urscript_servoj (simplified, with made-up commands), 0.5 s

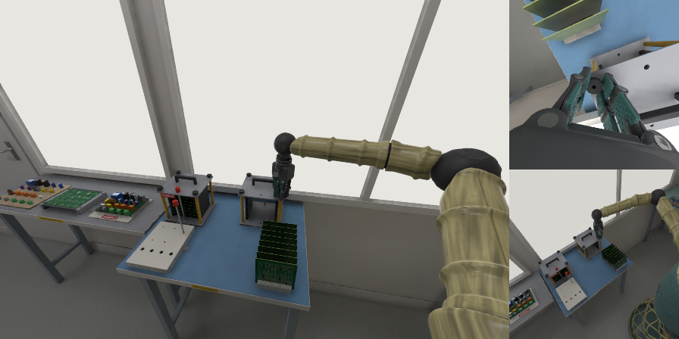R joints 110 53 71 99 101 85 -74, 765 -316 1062, 0 0 -100, 89 46 0, 22. Torso joints 678. Base. Camera 139 -24 1554, 85 -23 -48, -26 -97 0
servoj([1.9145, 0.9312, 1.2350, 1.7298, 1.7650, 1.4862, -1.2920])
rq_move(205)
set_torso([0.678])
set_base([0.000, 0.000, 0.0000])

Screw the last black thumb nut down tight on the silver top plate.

servoj([1.9134, 0.9238, 1.2355, 1.7245, 1.7677, 1.4860, -1.2992])
rq_move(171)
set_base([0.000, 0.000, -0.0004])
